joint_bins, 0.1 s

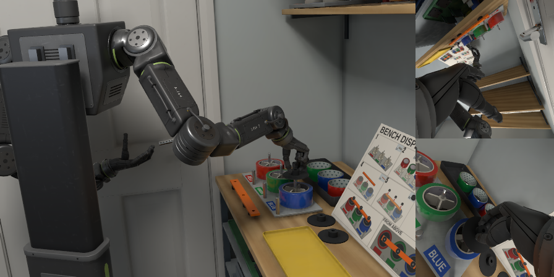R joints -39 30 43 109 30 -58 26, 265 -577 122, 0 0 -100, 70 -71 0, 16, tips 12 24 104, 20 51 105, 5 55 105, -9 36 47, -18 35 43. L joints -21 10 -36 91 137 -60 57, 251 -72 204, 28 -39 88, -1 91 41, 81, tips 13 10 103, 18 -89 104, 3 -90 105, -11 -90 102, -24 -88 86. Torso joints 920. Base. Camera -1088 -735 607, 92 29 -27, 28 -96 -7

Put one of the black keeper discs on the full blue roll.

128 127 127 127 127 129 128 5 128 128 128 128 128 128 128 128 128 128 128 128 128 128 128 128 128 128 128 128 128 128 255 128 128 128 128 128 128 128 128 128 128 128 128 128 128 128 128 128 128 128
